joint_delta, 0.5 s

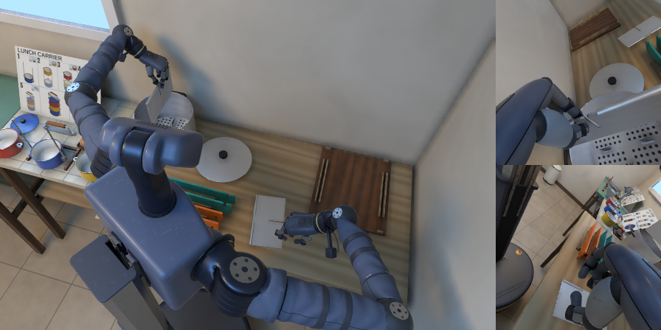R joints 72 58 -94 110 -59 63 95, 358 -156 213, -7 12 -99, -53 84 14, 10, tips 17 29 107, 18 65 108, 6 43 74, -10 40 66, -21 39 59. L joints 48 78 -38 54 117 -90 -75, 450 598 320, -6 -9 -99, -64 77 -3, 0, tips 15 -39 124, 17 -50 125, 6 -45 63, -10 -43 56, -22 -42 51. Torso joints 877. Base. Camera -120 -427 1325, 43 41 -80, 71 -71 1

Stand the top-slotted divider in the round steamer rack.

R499500500500500500499501t500501500i500500500m500500500r500500499l500500499 L475486457477530538445500t505479491i504522490m500500500r500500500l500500500 B500500500
